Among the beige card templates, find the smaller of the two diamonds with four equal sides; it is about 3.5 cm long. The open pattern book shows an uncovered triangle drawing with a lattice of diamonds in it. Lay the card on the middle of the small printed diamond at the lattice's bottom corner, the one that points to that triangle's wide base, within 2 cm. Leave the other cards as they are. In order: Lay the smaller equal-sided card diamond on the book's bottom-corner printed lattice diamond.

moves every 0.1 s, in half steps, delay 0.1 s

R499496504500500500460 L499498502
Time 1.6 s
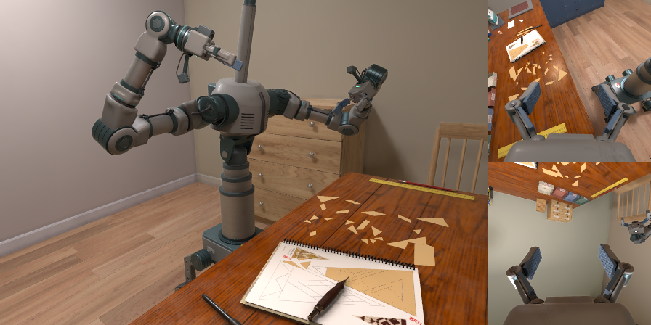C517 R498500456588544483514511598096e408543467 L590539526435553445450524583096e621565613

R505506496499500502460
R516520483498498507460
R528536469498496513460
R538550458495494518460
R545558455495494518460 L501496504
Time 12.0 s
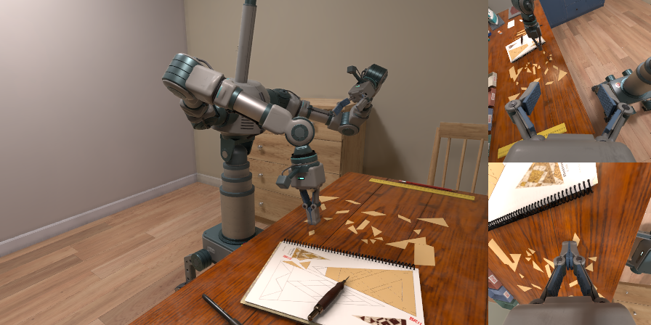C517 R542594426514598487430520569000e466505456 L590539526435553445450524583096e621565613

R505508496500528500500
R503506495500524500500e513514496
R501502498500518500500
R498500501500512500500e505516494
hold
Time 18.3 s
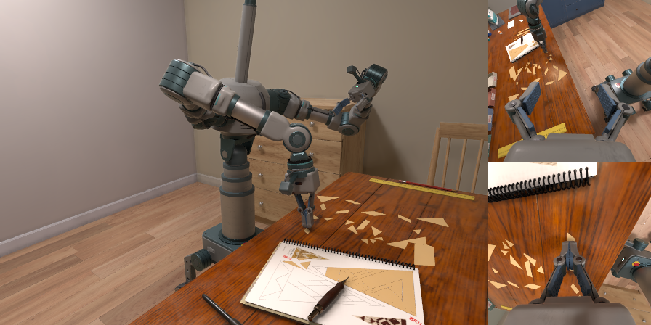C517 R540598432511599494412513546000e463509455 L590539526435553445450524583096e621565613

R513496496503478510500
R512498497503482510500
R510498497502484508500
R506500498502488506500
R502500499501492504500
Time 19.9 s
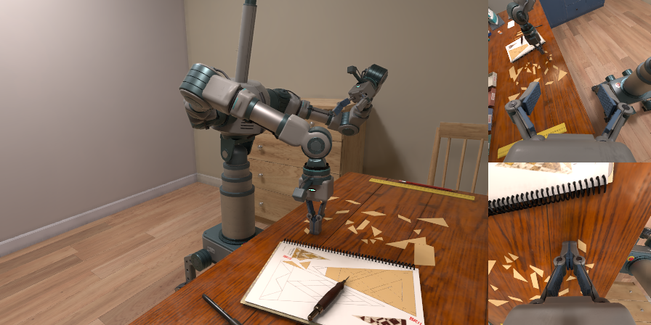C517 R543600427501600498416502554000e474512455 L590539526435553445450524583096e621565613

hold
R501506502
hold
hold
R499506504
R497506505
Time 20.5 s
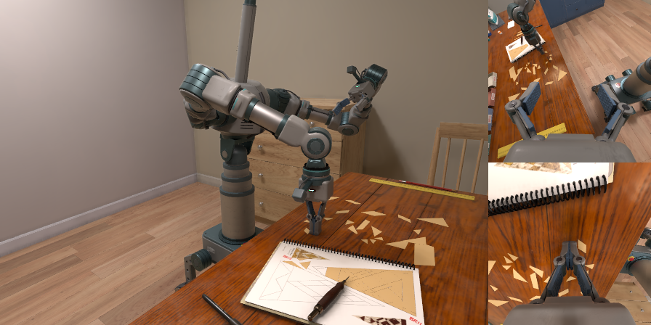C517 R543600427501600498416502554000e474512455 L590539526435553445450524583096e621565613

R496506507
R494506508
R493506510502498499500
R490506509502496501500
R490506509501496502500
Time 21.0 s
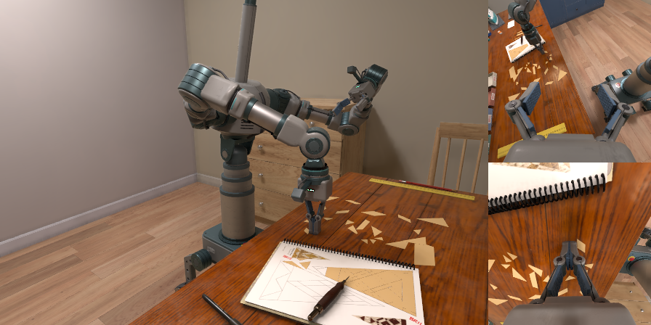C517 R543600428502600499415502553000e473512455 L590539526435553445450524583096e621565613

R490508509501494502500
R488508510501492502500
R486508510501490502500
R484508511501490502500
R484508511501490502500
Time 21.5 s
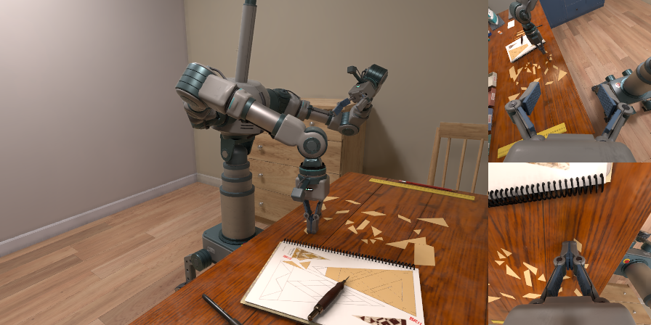C517 R541600429502600498412503547000e471511455 L590539526435553445450524583096e621565613

R482508509501488502500
R482508509502488501500
R482508509502490501500
R483508507501492502500
R487508506
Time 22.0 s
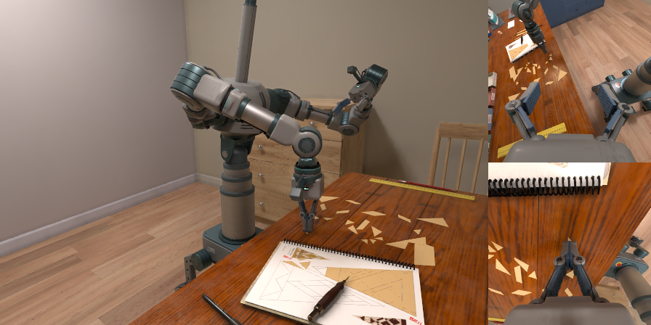C517 R539600431503600499408503539000e468511454 L590539526435553445450524583096e621565613

hold
hold
R493502504
R493496504
R498492499499502498500
R505490494498508492500
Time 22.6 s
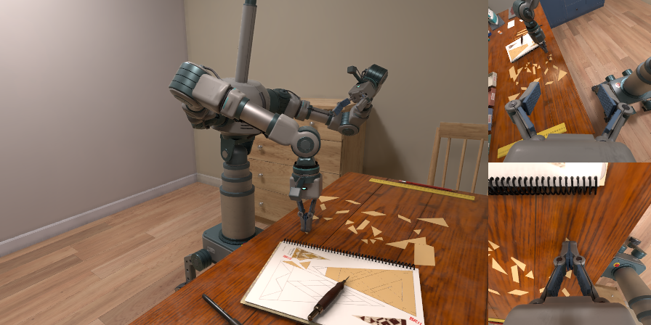C517 R538600431502600499408502538000e467510454 L590539526435553445450524583096e621565613

R512490492495514489500
R516492491494516487500
R516496491494514487500
R514500492495512489500
R509500495495510491500
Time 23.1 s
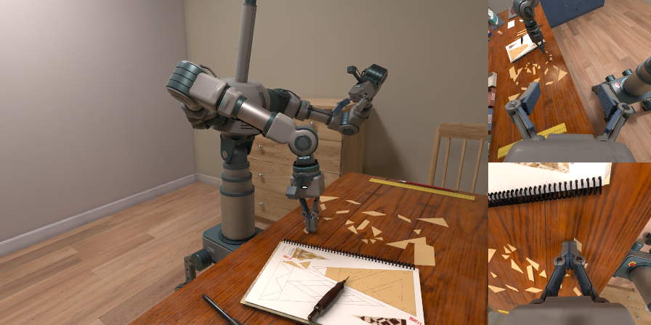C517 R542599428512599494414514549000e466510455 L590539526435553445450524583096e621565613

R505502496496506495500
R502504499497504497500
R499506502
R499504502500500500500
R499508502
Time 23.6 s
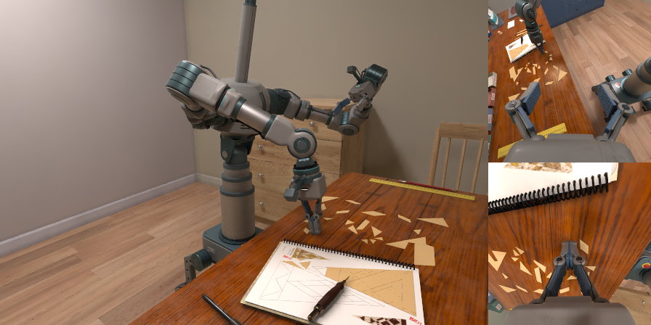C517 R543600427516598490417518553000e466510455 L590539526435553445450524583096e621565613

R499514502
R499516502
R499518502
hold
hold
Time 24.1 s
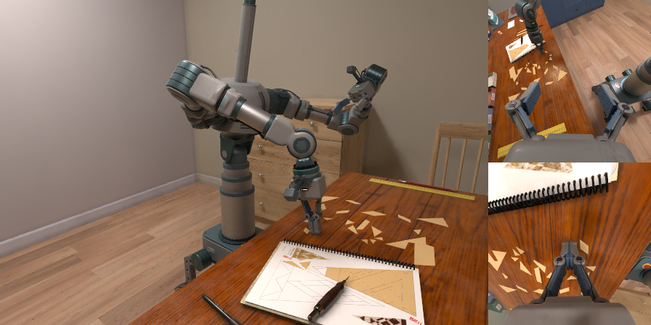C517 R543600427516598490417518553000e466510454 L589539527435553445450524583096e621565613

R497518503
R493518506
R490518509
R488518510
R485520513
R483520513
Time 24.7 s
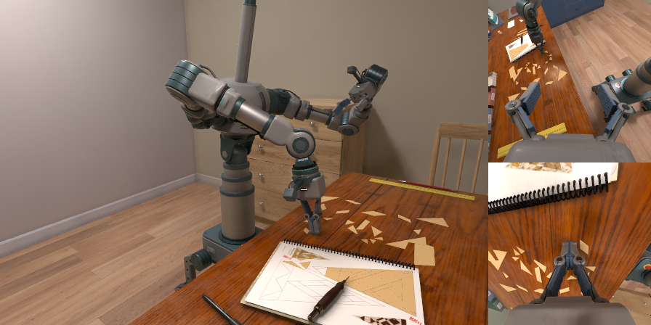C517 R543600427517598489417520552000e465509455 L590539526435553445450524583096e621565613

R483520513
R483520513
R481520512504498505500
R481522512504496505500
R481522512503494503500
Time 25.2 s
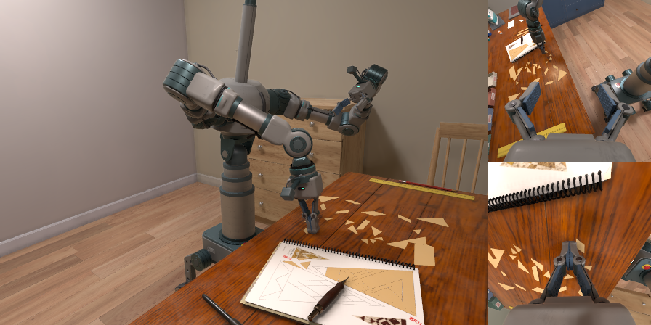C517 R542600429517598489417520551000e463509455 L590539527435553445450524583096e621565613

R481522512504492505500
R479522513504492505500
R478522511504492505500
R476522511504490505500
R476522511504490505500
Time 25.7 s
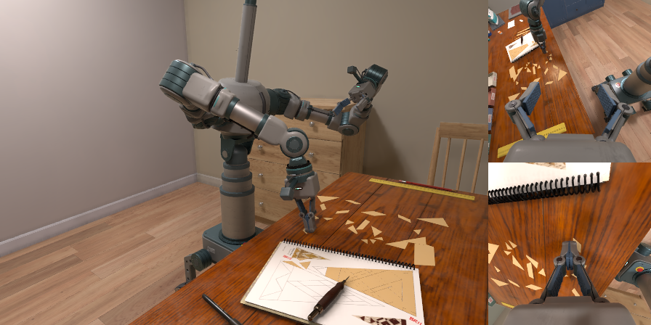C517 R540600430518598491413521544000e460509454 L590539527435553445450524583096e621565613

R476522511504490505500
R474522512504490505500
R476524509504492505500
R476524509504492505500
hold
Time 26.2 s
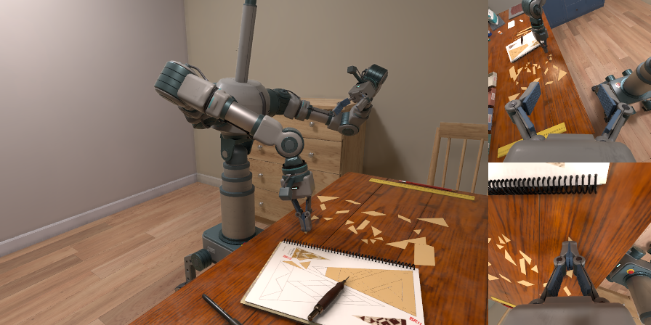C517 R538600432519598492409521537000e457510454 L590539527435553445450524583096e621565613

hold
R483522505
hold
hold
R490510503
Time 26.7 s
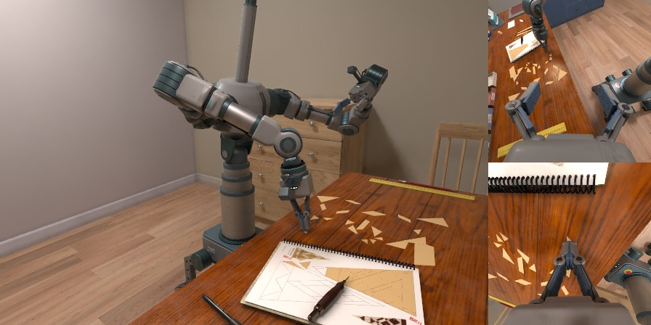C517 R537600432519598493409521536000e457510454 L590539527435553445450524583096e621565613

R499500502504502505500
R500496500505512503500
R500494500504522501500
R502494499504530501500
R502494499505536503500
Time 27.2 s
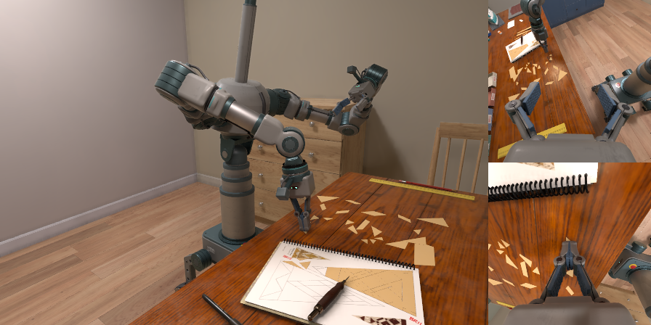C517 R537599431516598494415517550000e459509455 L589539526435553445450524583096e621565613

R504494499505536503500
R504494499504536501500
R504494499502536501500
R504496499502538501500
R504496501504538501500
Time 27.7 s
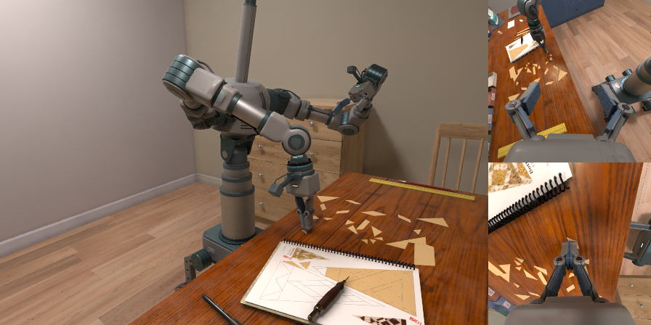C517 R539599430512599492438513577000e465506456 L590539526435553445450524583096e621565613

R504496499504536501500
R503498497504534501500e516510497
R502498499504536501500e508522491
R502498499504536501500
R504496499504536501500
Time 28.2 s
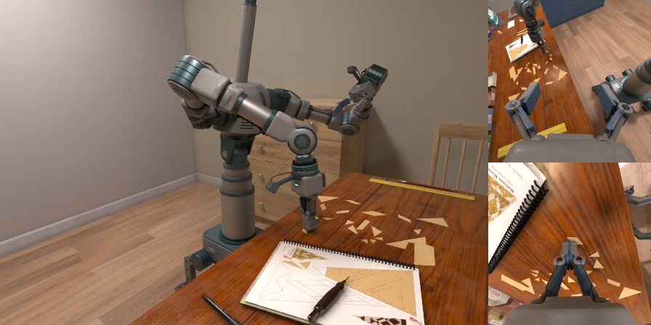C517 R540598429508599493469509594000e467507456 L590539526435553445450524583096e621565613

R504498499504536501500
R504498499504536501500
R504498499502536501500e513520494
R503496497502536501500
R503498497504536501500
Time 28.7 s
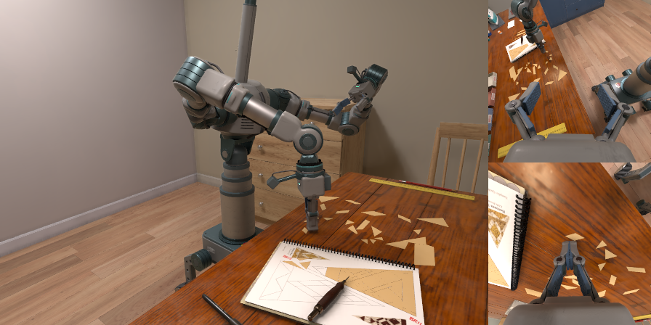C517 R541599428505600495503505600000e470508456 L590539526435553445450524583096e621565613

R506496498504536501500
R504498499504538501500
R504500499504536501500
R504500499504536501500e515510500
R502500499504536499500e509516495
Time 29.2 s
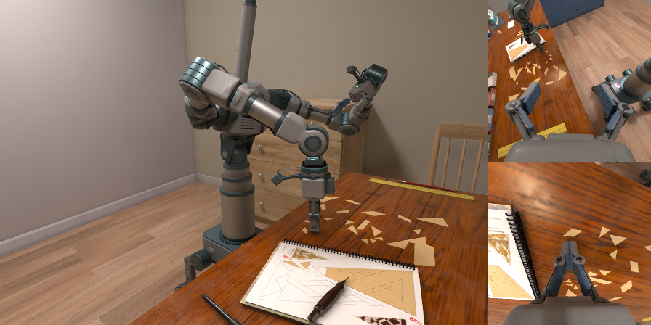C517 R543599427503600498537501593000e474508456 L590539526435553445450524583096e621565613

R500500500502530499500e504522493
R501500502502522501500
hold
R501496502500504500500
hold
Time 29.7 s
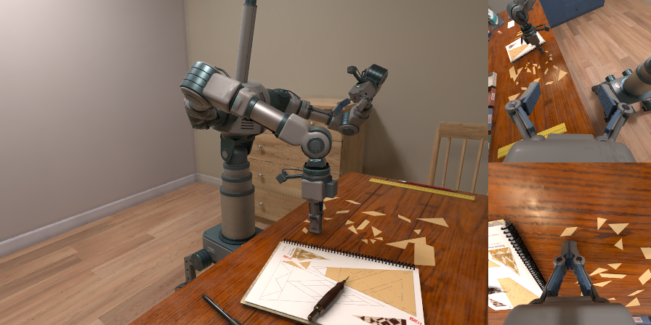C517 R543599427502600499553500585000e474510455 L590539526435553445450524583096e621565613

hold
R497500503
R495502506498498499500
R495504506
R495504504
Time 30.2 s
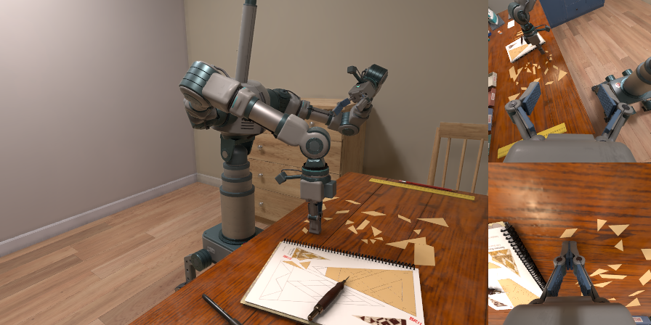C517 R543600428503600498553500585000e473510455 L590539526435553445450524583096e621565613

R495506504
R493506504
hold
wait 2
R492506507
R490506507502500501500
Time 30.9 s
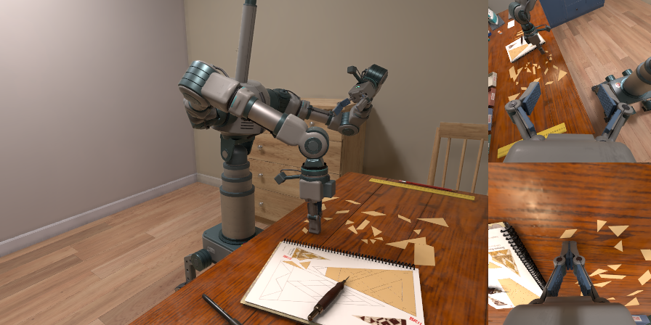C517 R543600428503600498553500585000e473510455 L590539526435553445450524583096e621565613

R490506507
R489506505
R487506506
R487506506
R488506508500498500500
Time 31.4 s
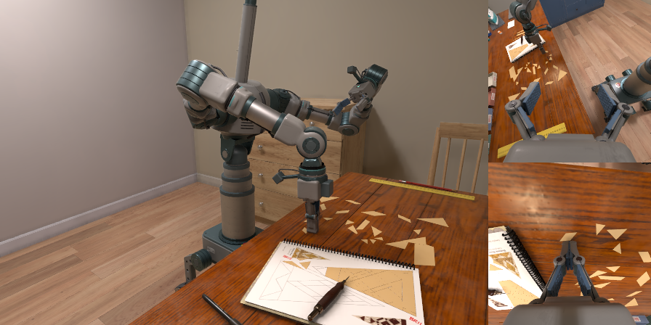C517 R541600429503600498553500585000e471510455 L590539526435553445450524583096e621565613

R488506508500496500500
R488508508502494501500
R488508508502492501500
R486508508501490502500
R486506508501490502500
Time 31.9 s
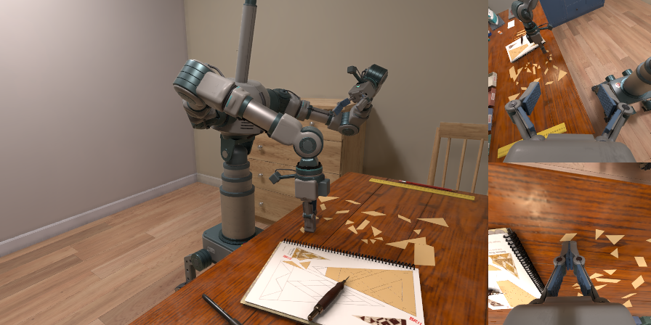C517 R540600430504600498547500588000e469509455 L590539526435553445450524583096e621565613

R486506508502492501500
R486506508502492501500
R486506508501492502500
R488506508500492500500
hold
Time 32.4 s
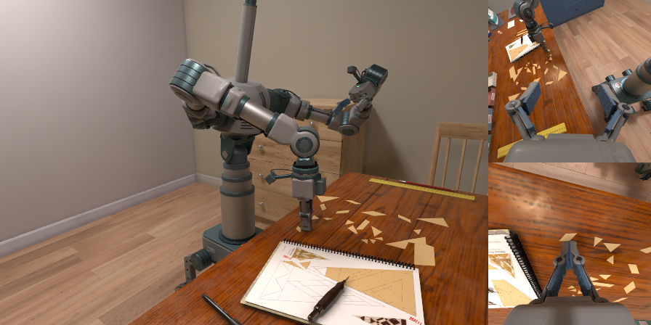C517 R538600431504600499540500592000e467509455 L590539526435553445450524583096e621565613

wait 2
R493506504
R491506505501496502500
R487508506501494502500
R485506506502492501500
R483508507502490501500
